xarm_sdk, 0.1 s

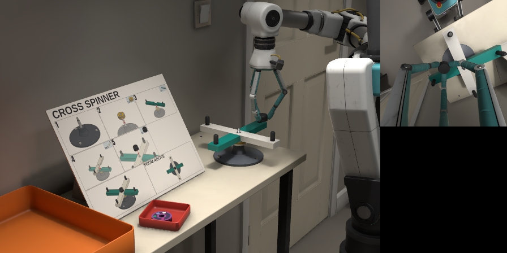R 413 -189 927, 0 0 -100, 86 51 0, 27, tips 0 -18 199, 18 11 198, -18 11 199. Base. Camera -398 1278 1476, 56 -76 -33, -81 -59 -1
arm.set_servo_cartesian([412.5, -189.5, 926.7, -180.0, -0.3, 121.0])
arm.set_gripper_position(130)
arm.move_thumb(0.0, -17.7, 198.7)
arm.move_index(17.7, 11.0, 198.5)
arm.move_middle(-17.6, 11.2, 198.8)
base.move(0.0, 0.0, 0.0)

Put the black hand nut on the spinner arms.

arm.set_servo_cartesian([456.9, -146.6, 921.5, -180.0, -0.2, 133.9])
arm.set_gripper_position(58)
arm.move_thumb(0.0, -0.4, 193.3)
arm.move_index(-2.4, -2.0, 191.0)
arm.move_middle(2.8, -2.7, 190.4)
base.move(0.0, 0.1, 0.0)
